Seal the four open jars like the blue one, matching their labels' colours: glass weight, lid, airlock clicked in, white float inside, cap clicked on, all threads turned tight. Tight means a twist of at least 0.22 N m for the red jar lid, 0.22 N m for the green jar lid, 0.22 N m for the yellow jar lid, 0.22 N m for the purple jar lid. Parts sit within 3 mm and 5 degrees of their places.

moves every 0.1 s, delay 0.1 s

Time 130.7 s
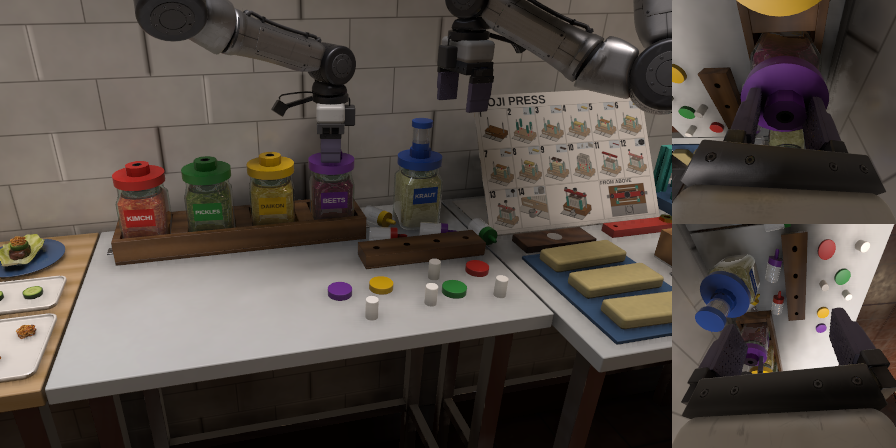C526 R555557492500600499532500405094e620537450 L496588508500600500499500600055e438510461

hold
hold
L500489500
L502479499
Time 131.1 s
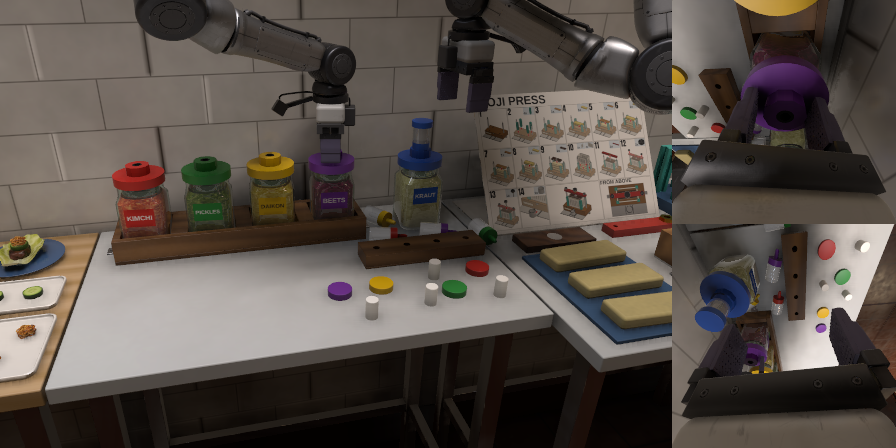C526 R555557492500600499532500405094e620537450 L496586509500600500500500600055e437509461

L513474492
L527477482
L538491475500501500500
L541508473500502500500e518519503
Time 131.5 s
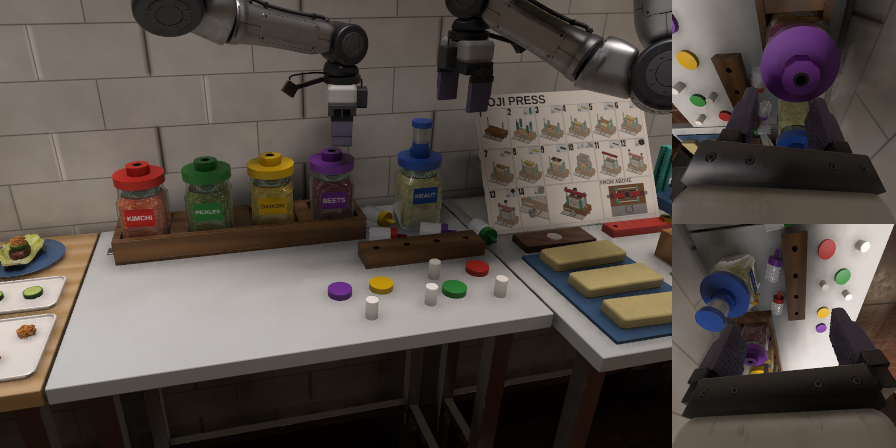C526 R555557492500600499532500405094e620537450 L505578502500600500501500600055e438510461

L536527476500502500500
L528540482500502499500
L518549487500502499500
L510551492
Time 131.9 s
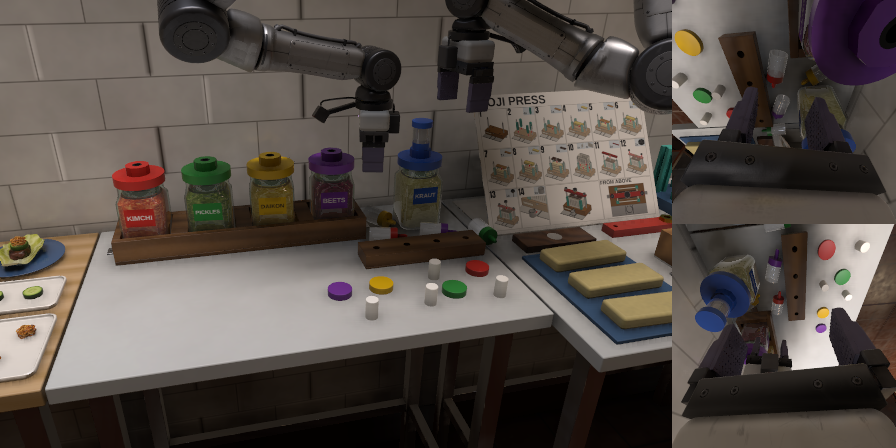C526 R555557492500600499532500405094e620537450 L518593494500600500504500600055e448520461

L505543496500501500500
L502531499
L500516500
L499505500
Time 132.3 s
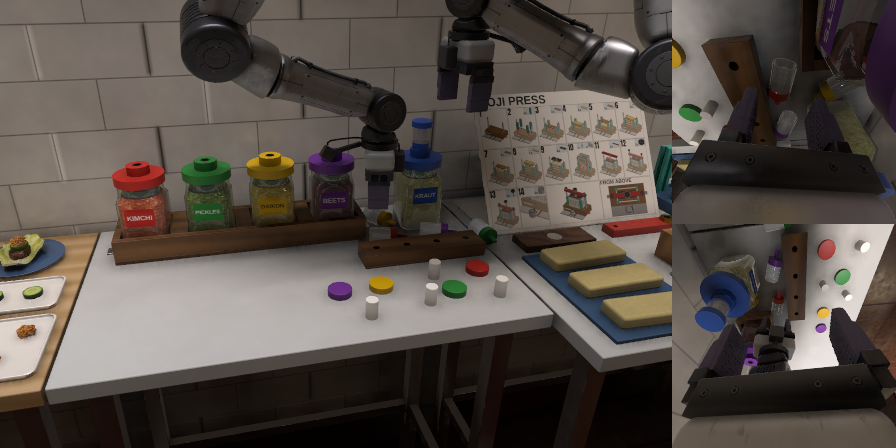C526 R555557492500600499532500405094e620537450 L519607493500600500505500600055e454525459

hold
hold
L500500500500500500487
L500500500
hold
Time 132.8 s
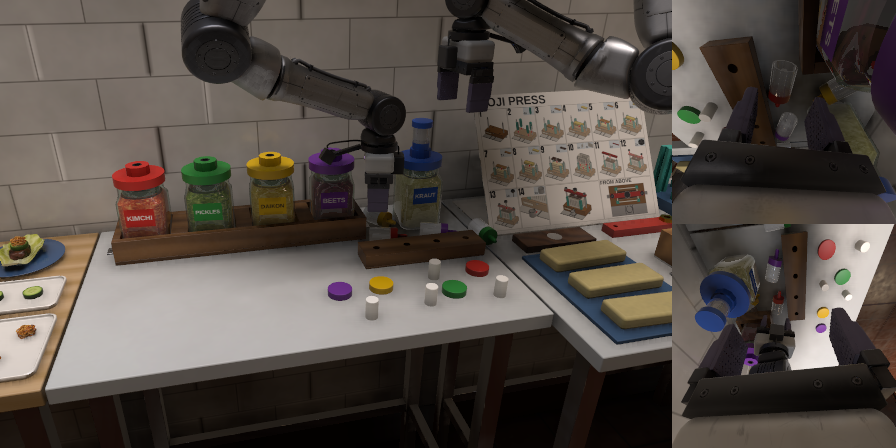C526 R555557492500600499532500405094e620537450 L519607493500600500505500600055e454525459

hold
hold
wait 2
L500502501
L500504501499500501500
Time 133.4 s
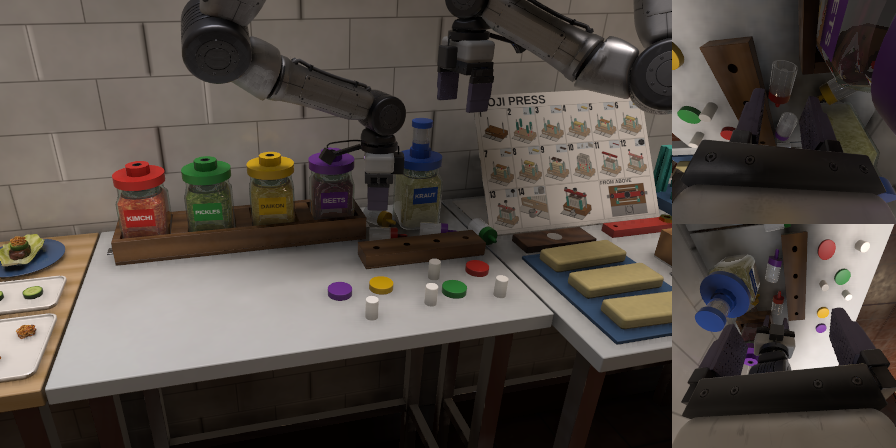C526 R555557492500600499532500405094e620537450 L519607493500600500505500600042e454525459

L500509500
L501513500
L500516499
L500516500
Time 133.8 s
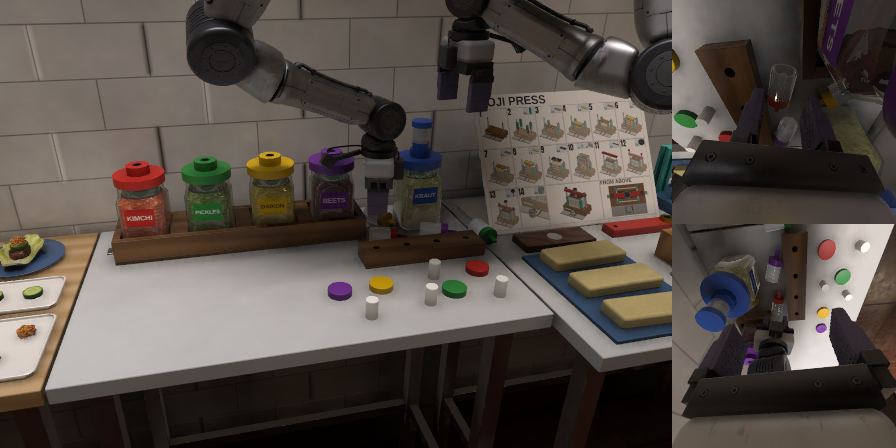C526 R555557492500600499532500405094e620537450 L519611493499600499505501600042e456526460

L500516500
L500515500
L500515500
L500515499
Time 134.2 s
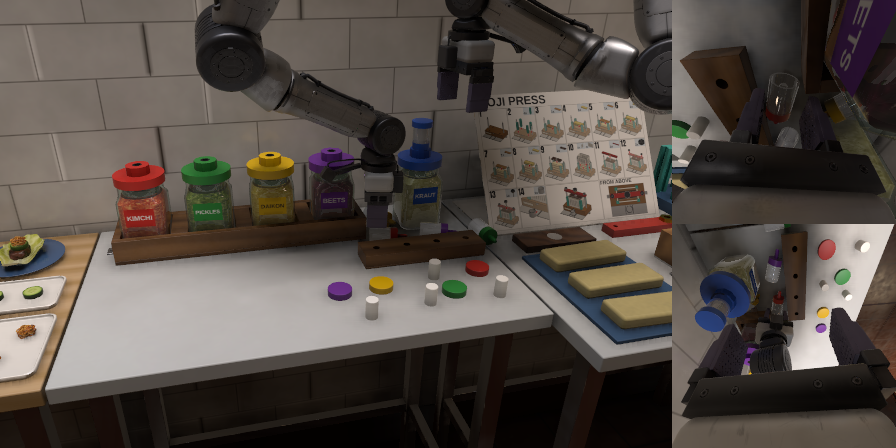C526 R555557492500600499532500405094e620537450 L519618493499600499505501600042e460529459

L500515499e507503503
L500515500
L500512501
L500508500
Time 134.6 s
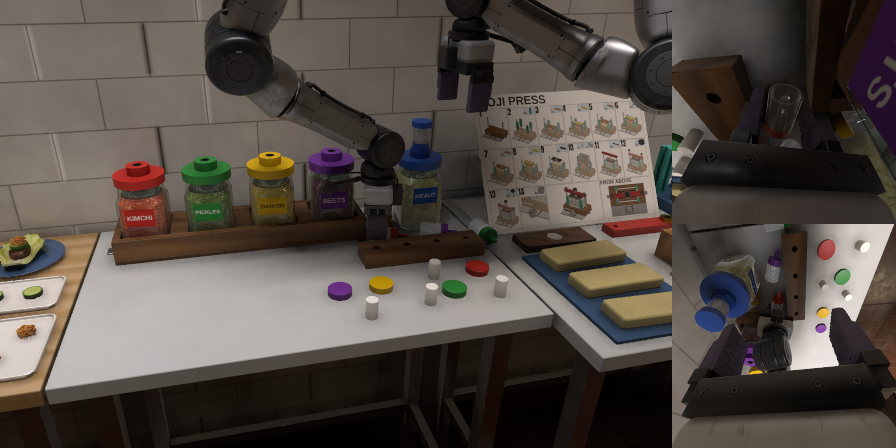C526 R555557492500600499532500405094e620537450 L519625493499600499505501600042e463530460

L500504500
hold
hold
hold
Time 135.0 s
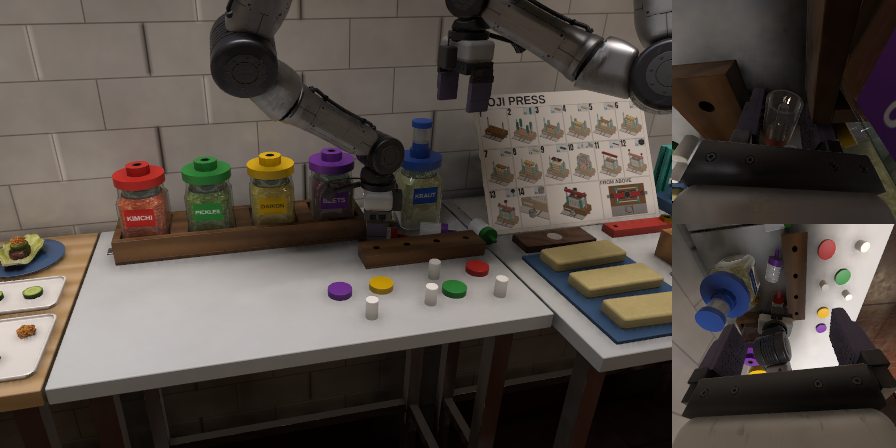C526 R555557492500600499532500405094e620537450 L519626493499600499505501600042e464530460

L500500500500500500483
hold
hold
hold
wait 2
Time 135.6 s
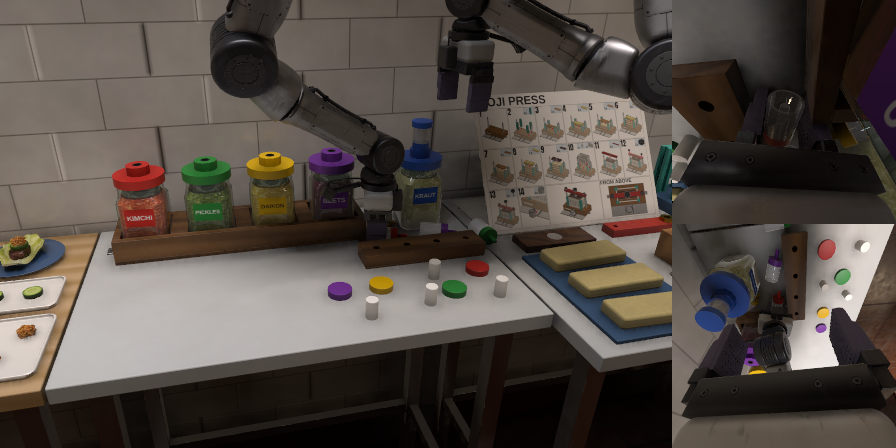C526 R555557492500600499532500405094e620537450 L519626493499600499505501600035e464530460

L500497500
L500485500
L499470500
L498457501
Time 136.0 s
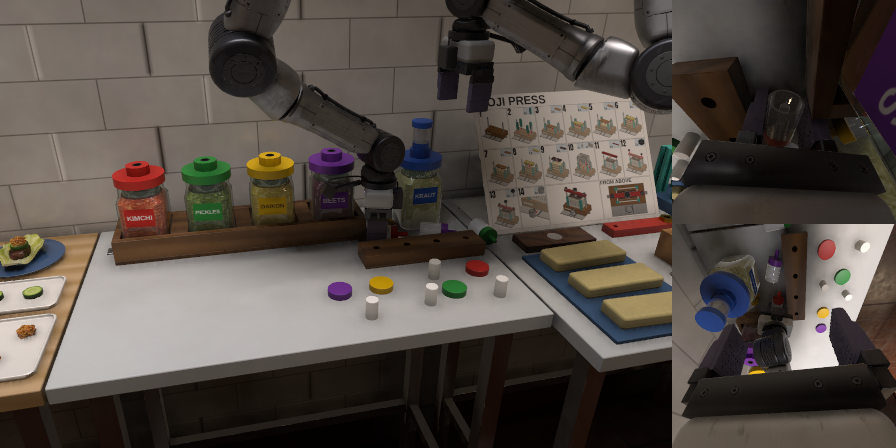C526 R556557492500600499532500405094e620537450 L519622493500600499505501600035e460529460

L499450501
L495445500503502505500
L489441498506504510500
L478440497509506514500e475478505
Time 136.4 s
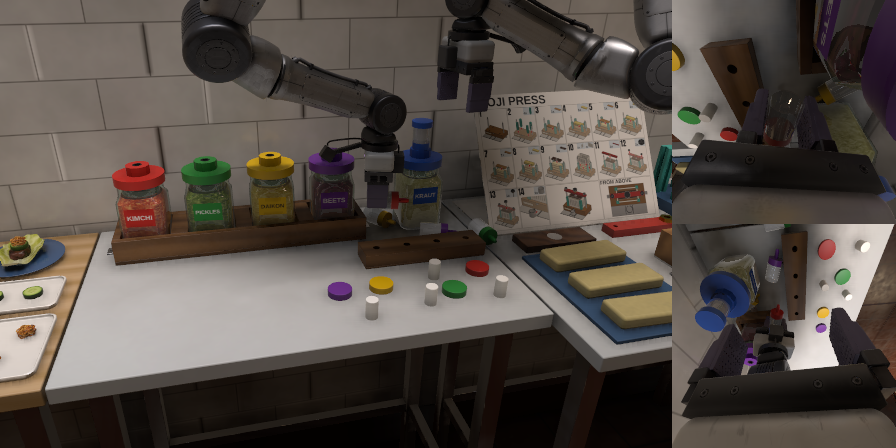C526 R555557492500600499532500405094e620537450 L518600493495600503507498600035e450522460

L466441495510507517500
L453447493510508520500
L445456491511508521500
L438464490511508523500
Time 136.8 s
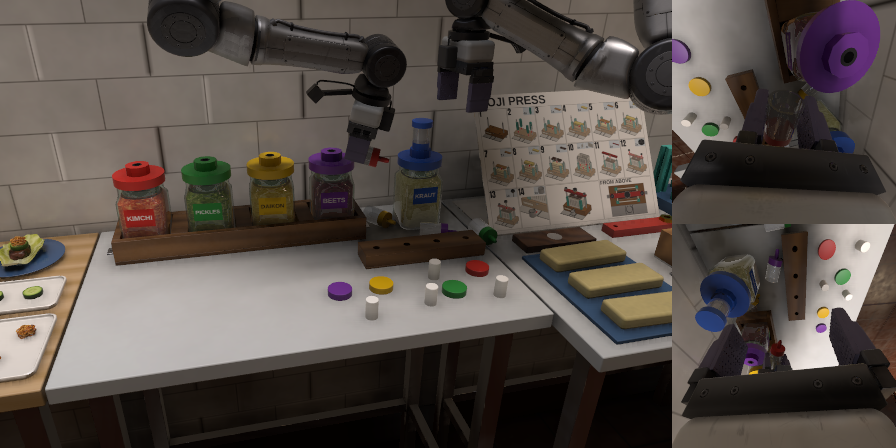C526 R555557492500600499532500405094e620537450 L502577491472594519519486597035e438510459

L433471489511508525500e469468482
L431477490511507526500
L430482490510507526500e475473467
L429487490509507527500e480482450
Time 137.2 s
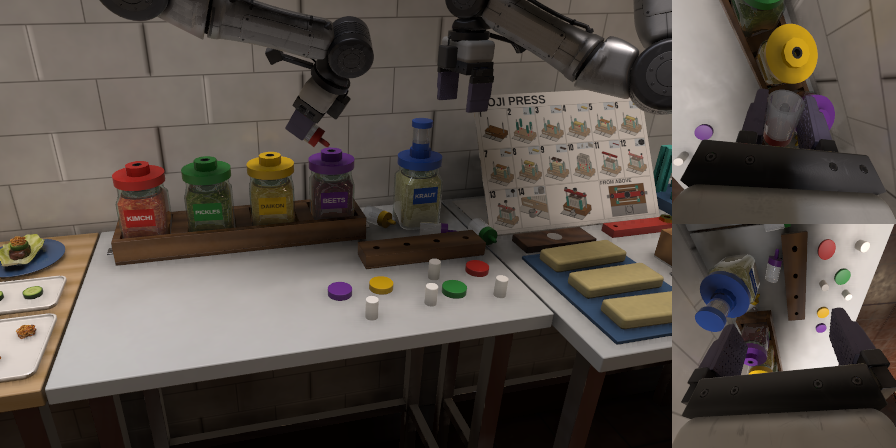C526 R555557492500600499532500405094e620537450 L474565487445575538536480591035e425498449

L429491490509506527500e485487442
L429494491509505527500e490487449
L428496492508505527500e494487459
L429500494507504525500e496488474
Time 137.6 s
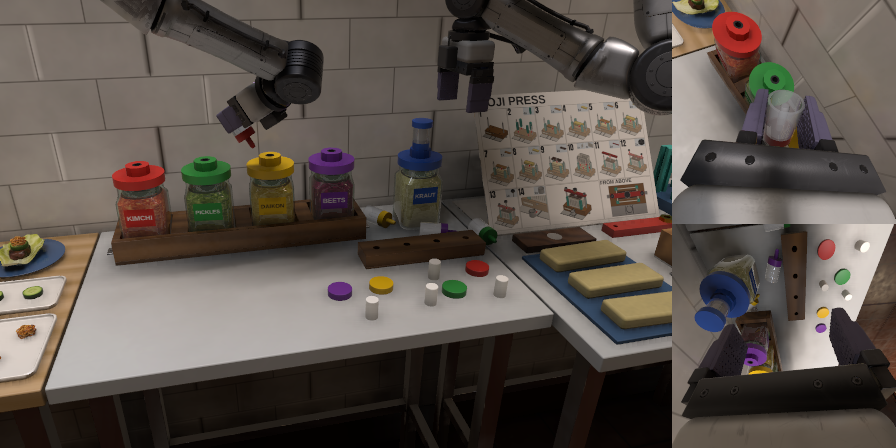C526 R555557492500600499532500405094e620537450 L444561484426543551550486585035e420492428

L430504496507503524500
L432508502506502522500
L435511506505500519500
L451512512504500514500
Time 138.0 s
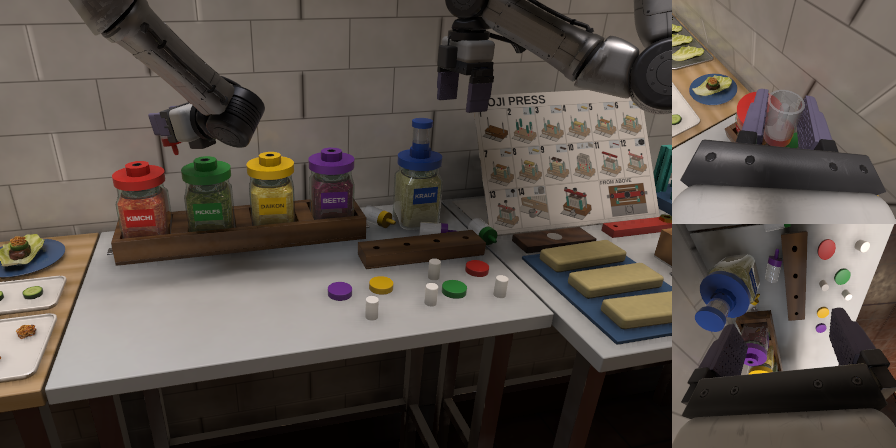C526 R555557492500600499532500405094e620537450 L415563483419511557557496582035e420491425

L468511516503500509500
L486508512501500504500
L496504505
Le499500505
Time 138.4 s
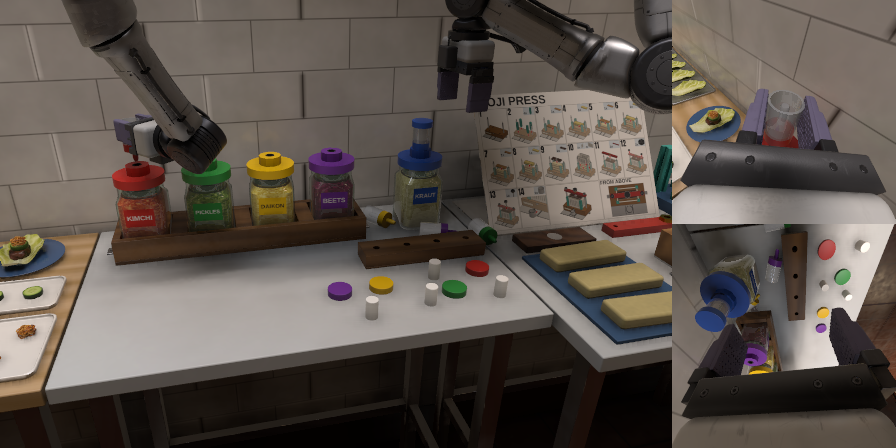C526 R555557492500600499532500405094e620537450 L403567488418500557557500582035e422494429

hold
hold
L499501500
L499503500
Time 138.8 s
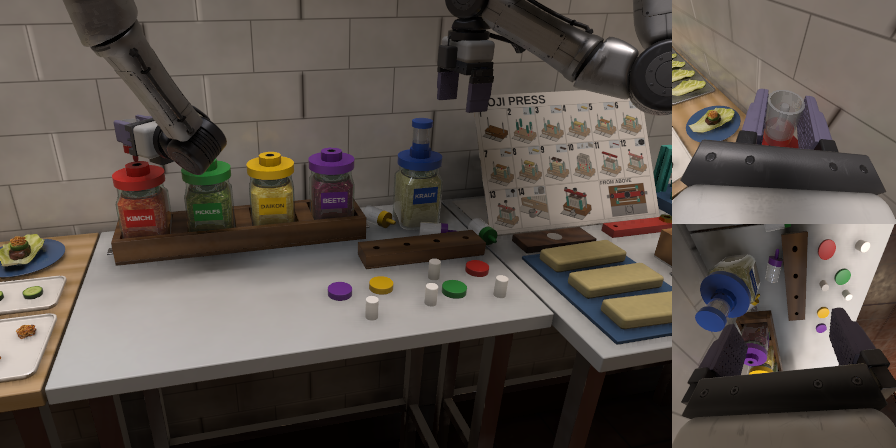C526 R555557492500600499532500405094e620537450 L403567488418500557557500582035e421494430

L500505501
L501506501
L500504500
hold
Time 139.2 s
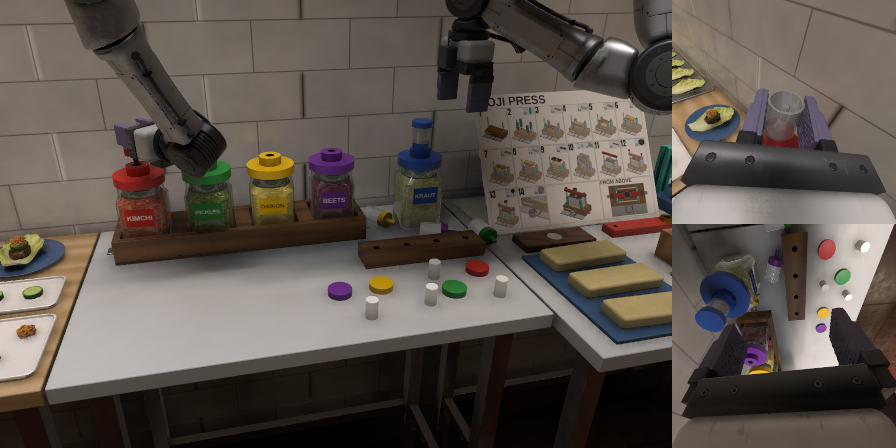C526 R555557492500600499532500405094e620537450 L403569488418500557557500582035e422496431

L499500500500500501500
L500500500
hold
L500501500
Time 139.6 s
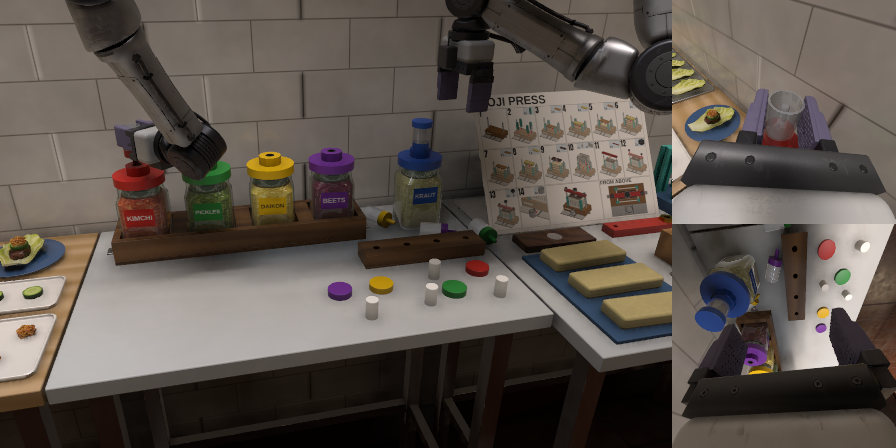C526 R555557492500600499532500405094e620537450 L403569488418499557557500582035e422496431

L500503500
L500506500
L500509500
L500510500
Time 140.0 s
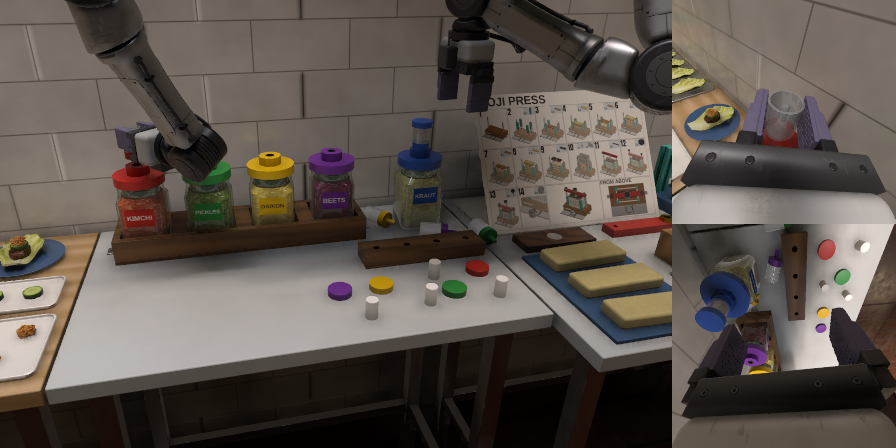C526 R555557492500600499532500405094e620537450 L403571488418499557557500582035e423498432

L500510500
L500510500
L500510500
L500513500
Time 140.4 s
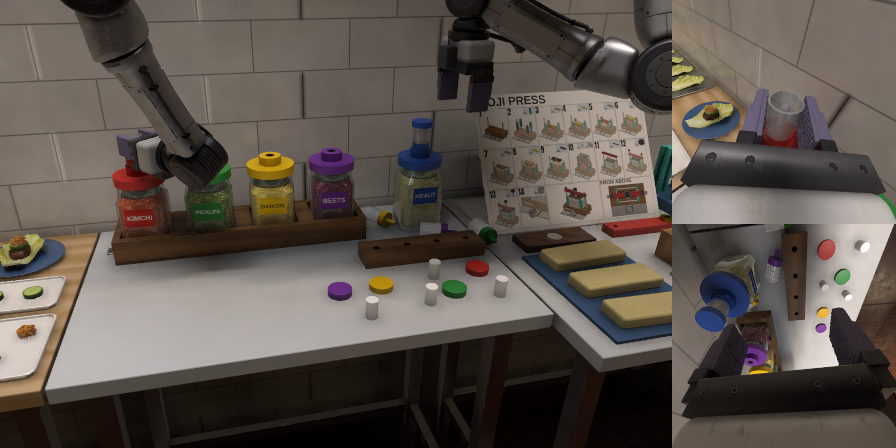C526 R555557492500600499532500405094e620537450 L403573488418498557557500582035e425500433

hold
L500510499
L500504499
L500499499
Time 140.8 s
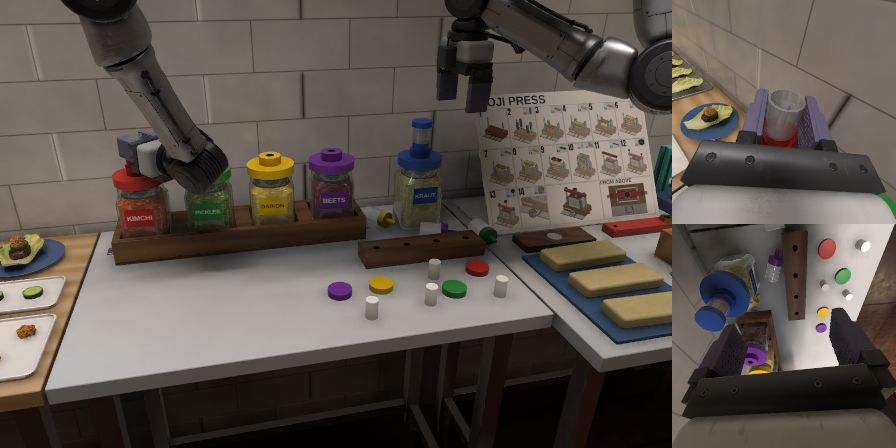C526 R555557492500600499532500405094e620537450 L403574488418496557557500582035e425501433

L500497499
L500496500
hold
L499495500
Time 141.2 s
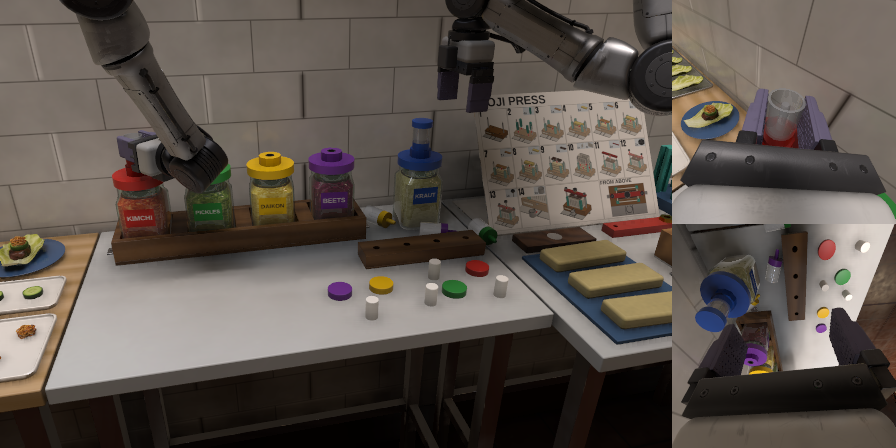C526 R556557492500600499532500405094e620538450 L403574488418499558558500582035e424500433

hold
hold
L499496500
hold
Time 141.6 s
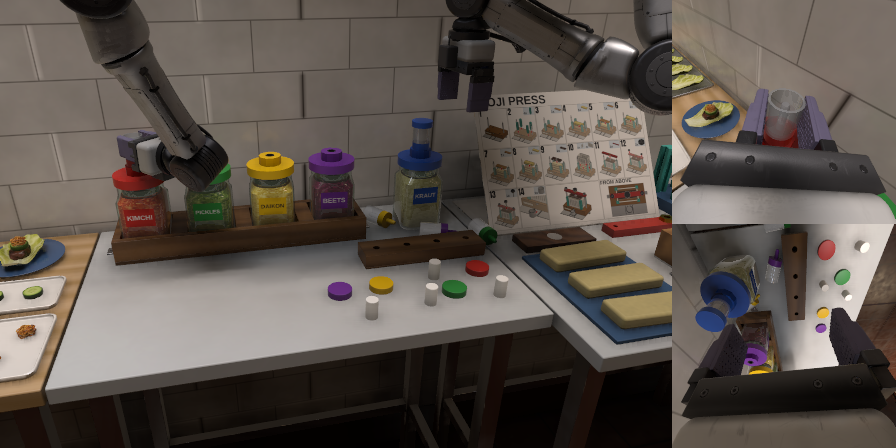C526 R556557492500600499532500405094e620537450 L403574488418499557557500582035e424500433

L499500500
hold
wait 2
L500500500
hold
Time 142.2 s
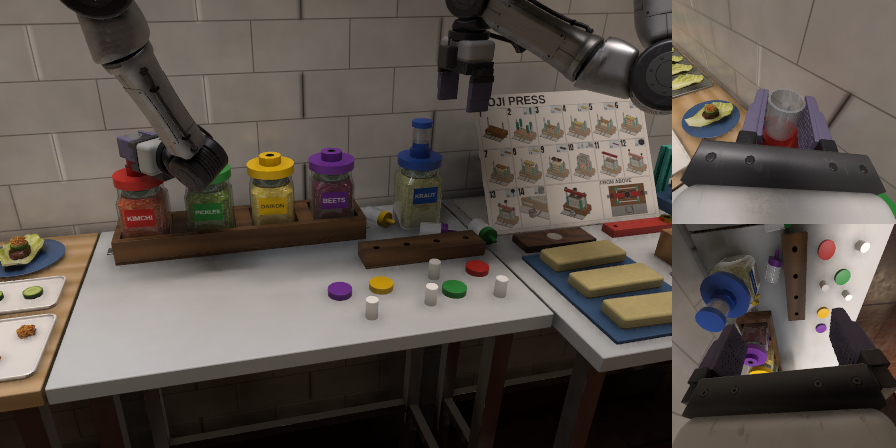C526 R555557492500600499532500405094e620537450 L403574488418499557557500582035e425500433

hold
hold
L500500500500500500515
hold
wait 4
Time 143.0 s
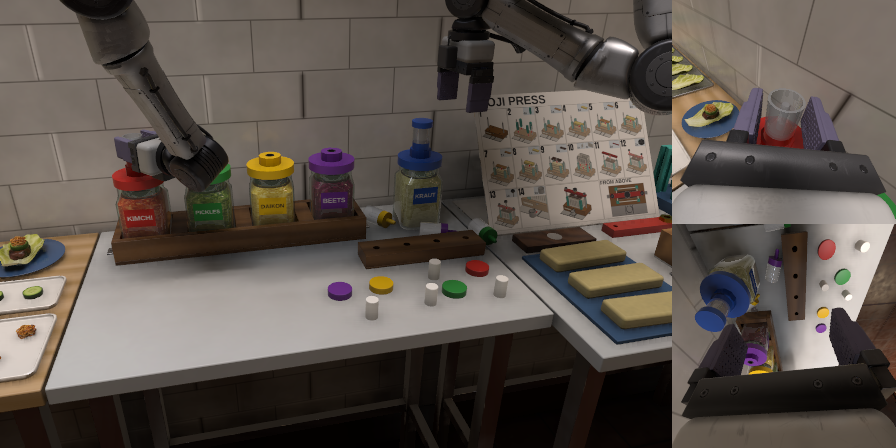C526 R555557492500600499532500405094e620537450 L403574488418499557557500582049e425500433

hold
hold
L513494491
L524488483501499497500
L519490485506499485500
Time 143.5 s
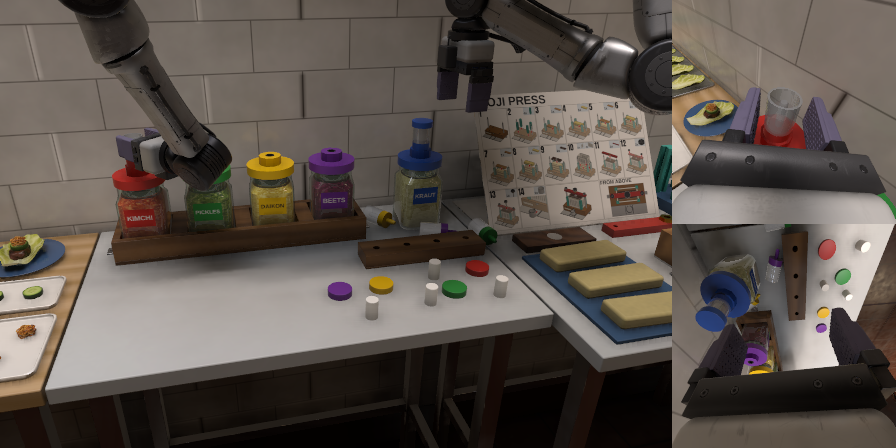C526 R555557492500600499532500405094e620537450 L408572485418500557557499582050e424499430

L507494494511498473500
L499496500515496466500e489476482
L498497501515493463500
L499498501515490463500
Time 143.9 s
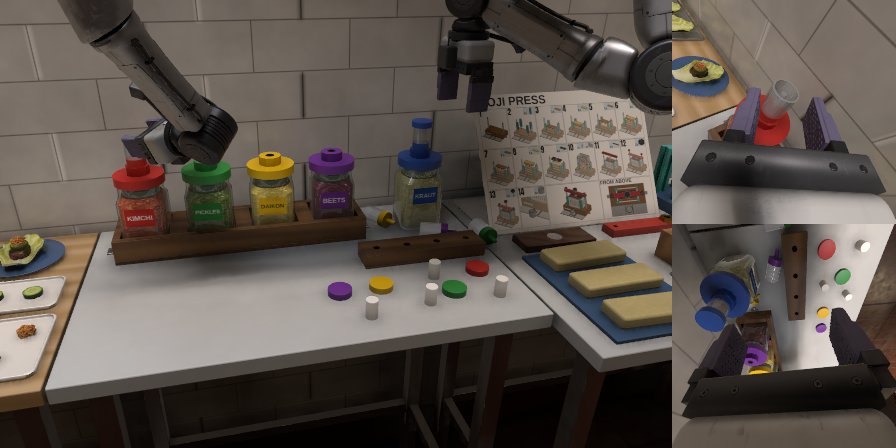C526 R555557492500600499532500405094e620537450 L410570484421527554542460581050e419490422

L499499501514487463500
L499499501513485464500
L499499501512483465500
L499500501510480466500e495480491
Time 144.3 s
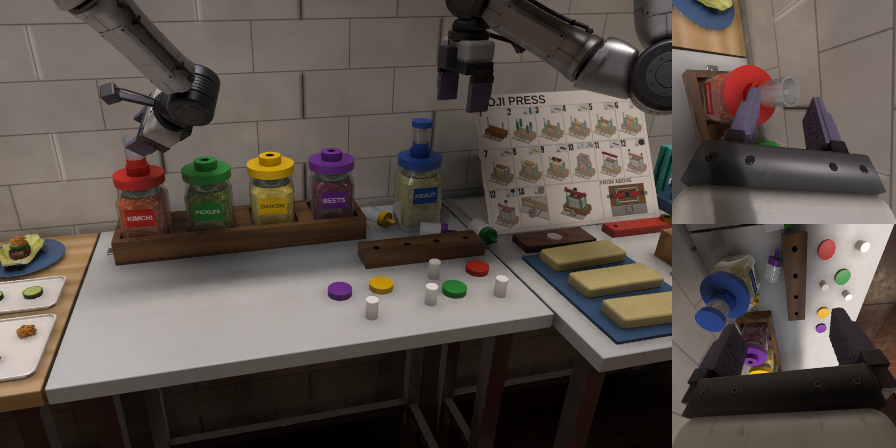C526 R555557492500600499532500405094e620537450 L409569484432557546495434575050e417481414

L499500501509478467500
L499499501507475468500
L499499500505473468500
L499499500504472470500
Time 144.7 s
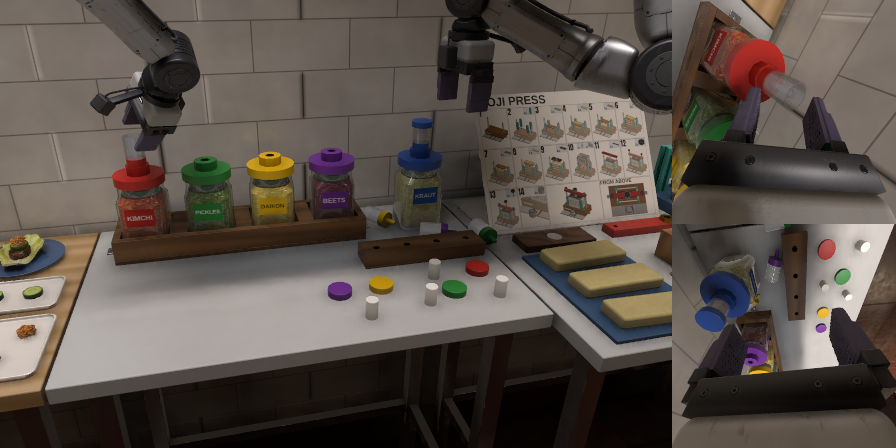C526 R555557492500600499532500405094e620537450 L409569484452581533440442555050e416475412

L499499500502470472500
L499499500499468473500
L499499501497467474500
L499498501495467476500
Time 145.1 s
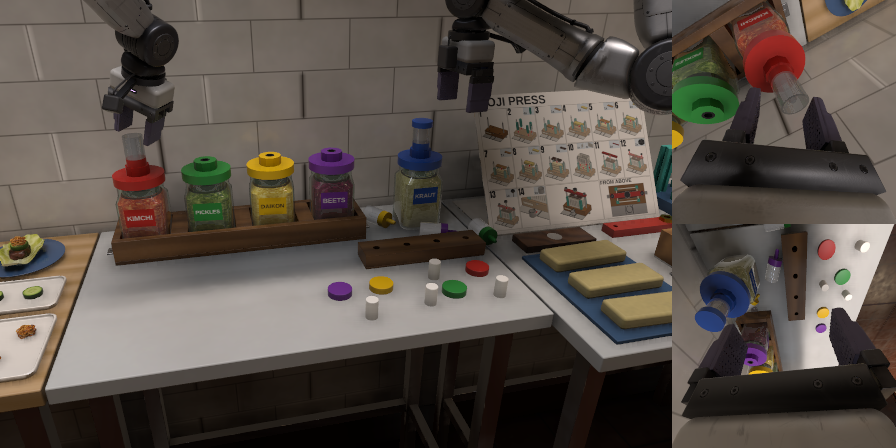C526 R555557492500600499532500405094e620537450 L408569485476596516405473518050e415473414

L499499501493467478500
L500500501493473482500e498501514
L500502501494480487500
L500501500496490494500
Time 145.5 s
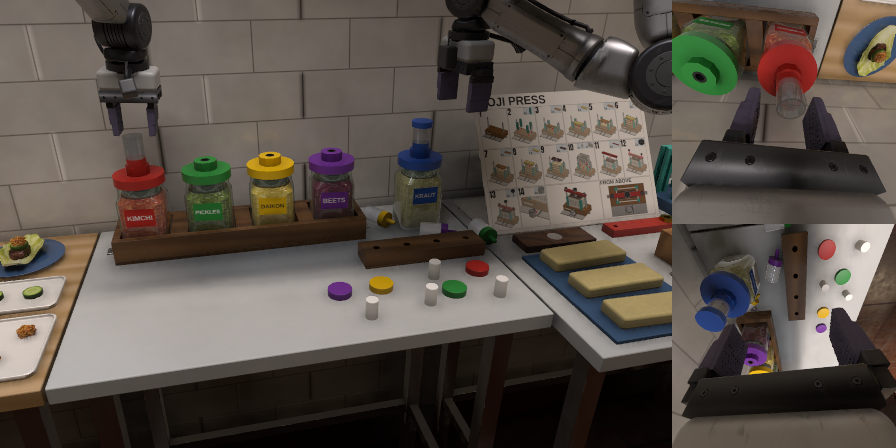C526 R555557492500600499532500405094e620537450 L408569485498600502402499480050e414473419

L501501500498496498500
hold
hold
R500499500
R500495500e500495500 L500495499e500494500
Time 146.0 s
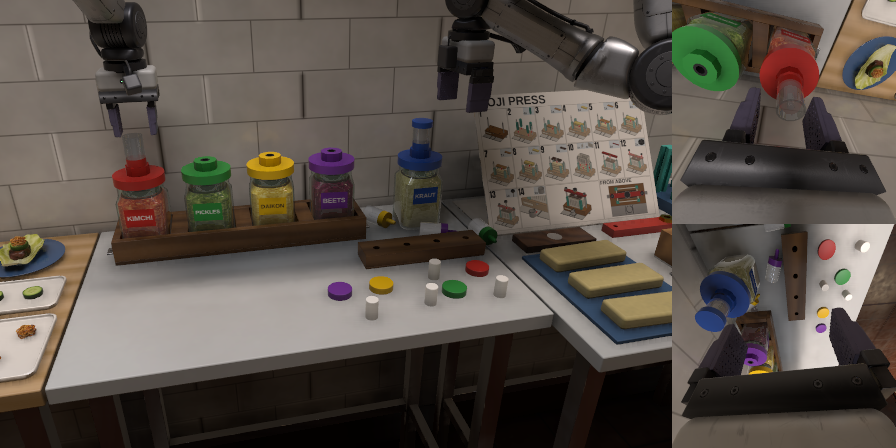C526 R555557492500600499532500405094e620537450 L408569485500600500403500476050e414474420

R500487500e500487500 L500487499e500486500
R500479500e500480500 L499479500e500479499
R500476500e499478500 L499476500e500477499
R500477500e499478500 L500477500e500477500
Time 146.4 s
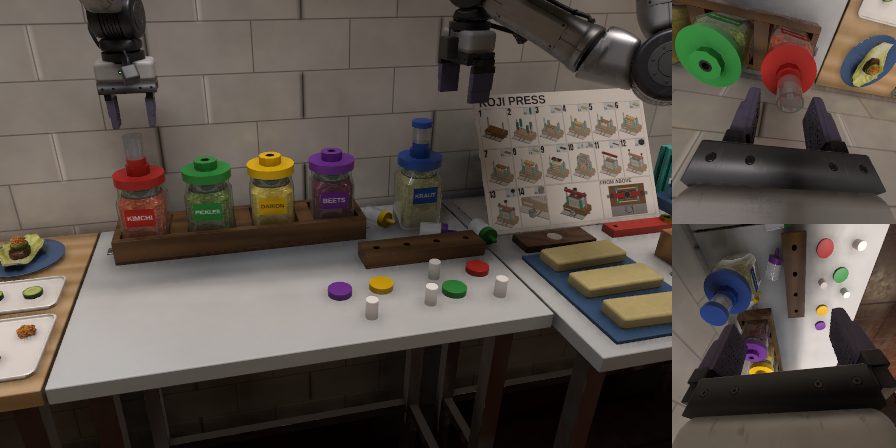C526 R555550492500600499532500405094e620530450 L408562485500600500403500477050e414466420

R500483500e501479500 L500482500e500480502
R500491500e501487500 L500491501
hold
hold
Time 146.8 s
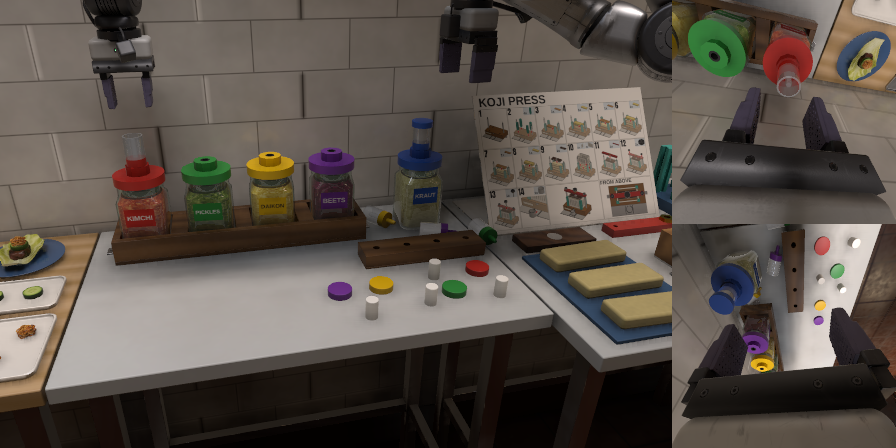C526 R555545492500600499532500405094e620525450 L408556485500600500403500477050e414461420

L500499500
hold
hold
B498493500
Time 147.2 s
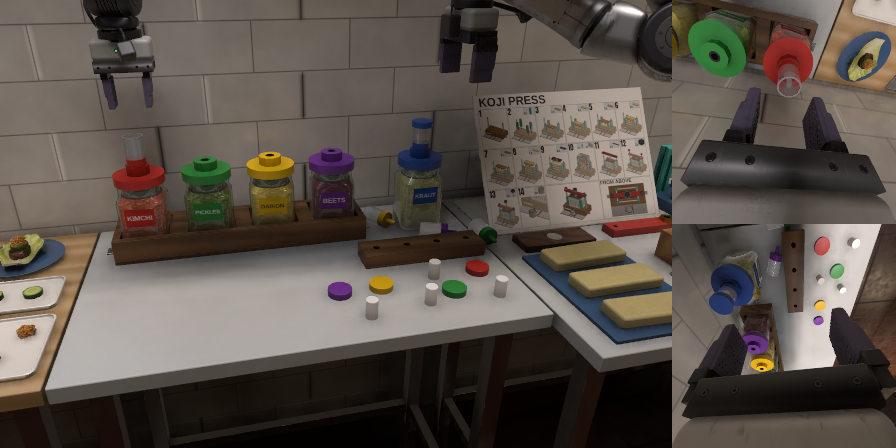C526 R555545492500600499532500405094e620525450 L408556485500600500403500477050e414461420

B495479500
B491464500
B488457500
B489460500
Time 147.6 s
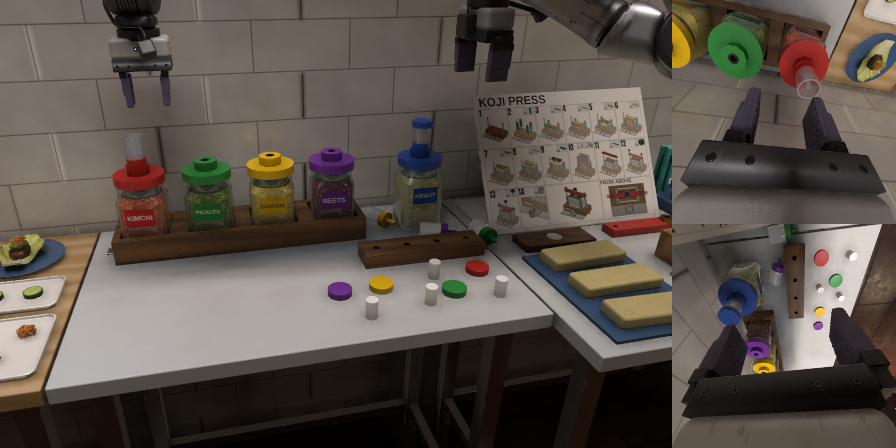C526 R568544495500600499532500405094e633525453 L421556488500600500403500477050e427461423

B493473500
hold
hold
hold
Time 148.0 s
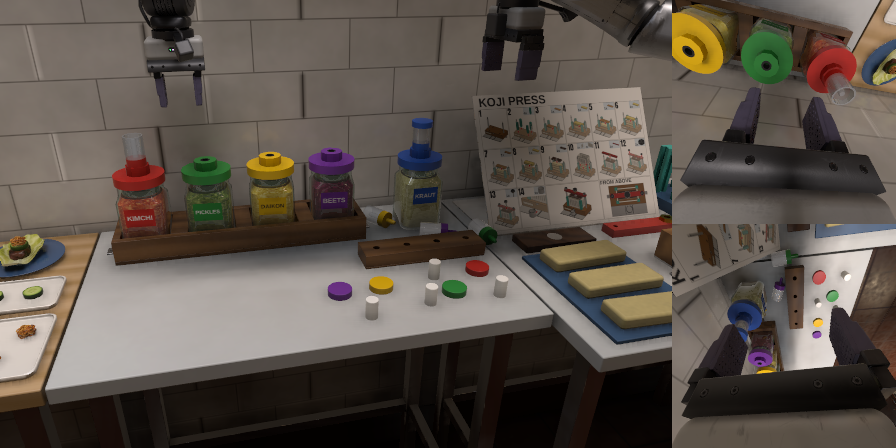C526 R575544497500600499532500405094e640525455 L428556490500600500403500477050e434461425

hold
hold
hold
L515502501501501500516
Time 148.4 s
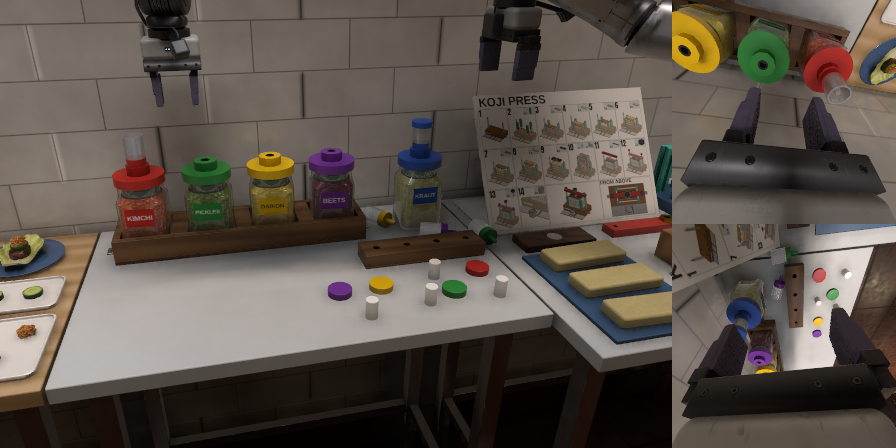C526 R575544497500600499532500405094e640525455 L427556490500600500403500477050e433461425

L534504502502502500500
L553508503503503499500
L563510504504504499500
L568511505505505499500
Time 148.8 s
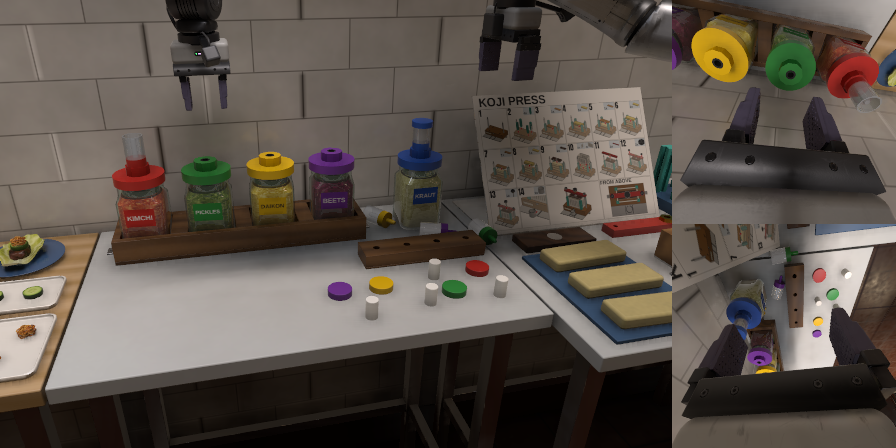C526 R575544497500600499532500405094e640525455 L447559491501600504402501481059e434464425

L570511505506506500500
L569512505507506500500e506522515
L569513505507506499500
L568514505507506499500
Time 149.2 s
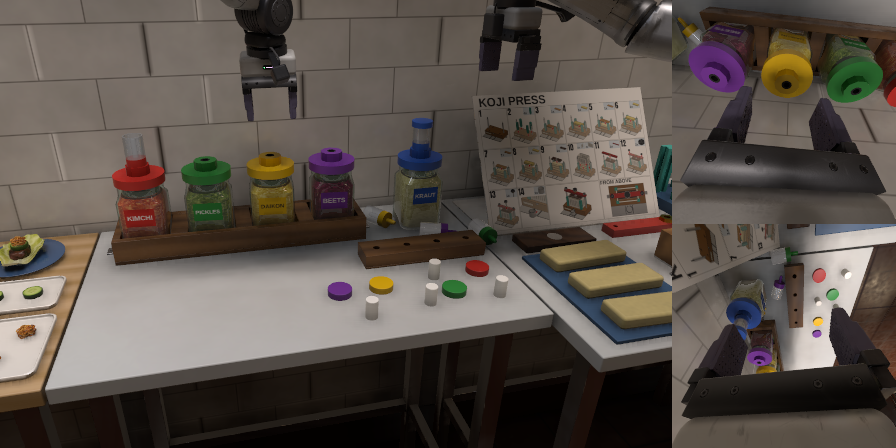C526 R575544497500600499532500405094e640525455 L476564493502599513401503490066e437473431

L568515505507507500500
L568517505507507500500
L568518506507507500500e525542523
L567520505507506500500e530543524
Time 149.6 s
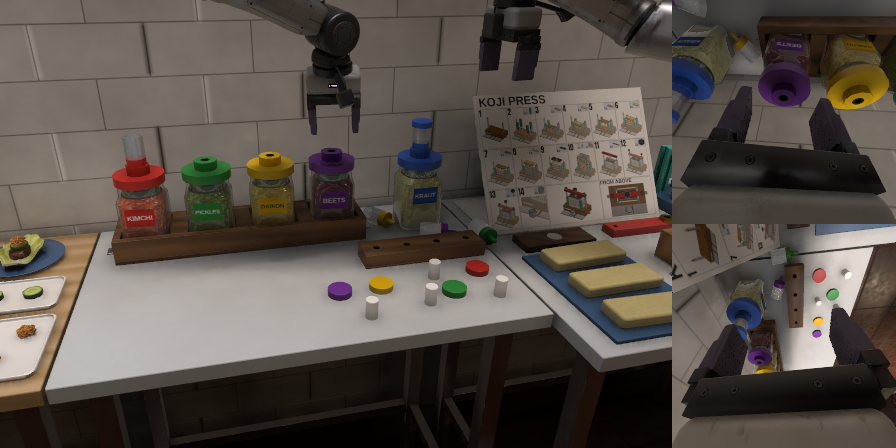C526 R575544497500600499532500405094e640525455 L505571495503597523400504500066e446490439

L566521505507506501500e535544522
L565524504506506501500e540543519
L563528504506506501500e545542518
L559535504506505501500e547538515
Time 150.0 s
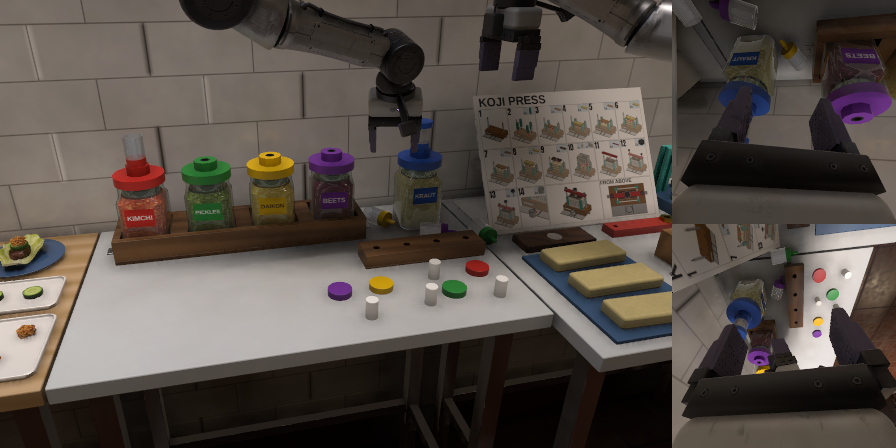C526 R575544497500600499532500405094e640525455 L533582497504595532400502509066e462509448

L552540503505504501500e547534512
L536538503504503500500e538524507
L519531502503502500500
L505518500
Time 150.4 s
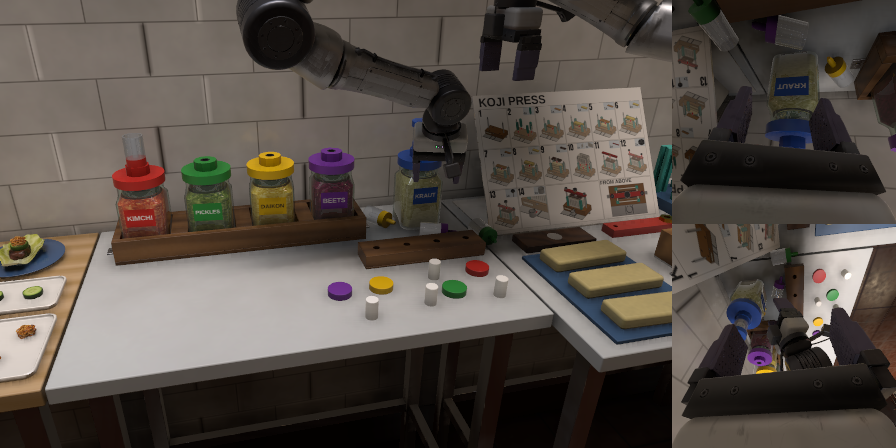C526 R575544497500600499532500405094e640525455 L549597498505592538401500513066e479520451

L501506499500501500500
hold
hold
hold
L500511501
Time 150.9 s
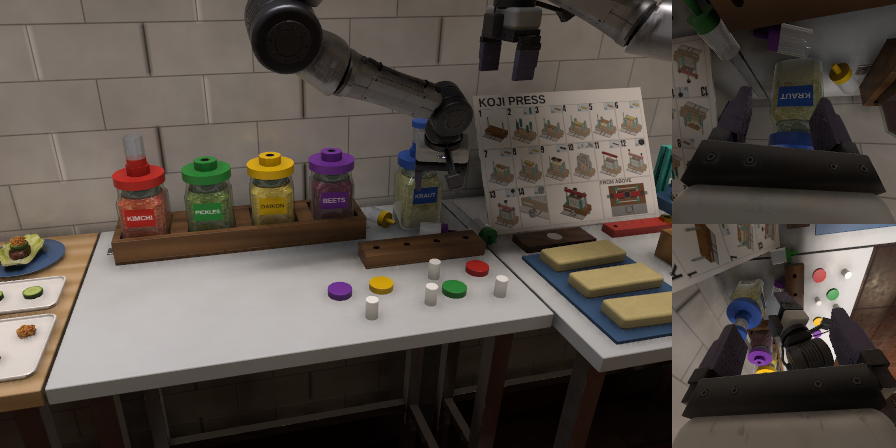C526 R575544497500600499532500405094e640525455 L549599498506592538401500514066e480520451

L500521502
L500525502
L500524502
L500519502e510504504
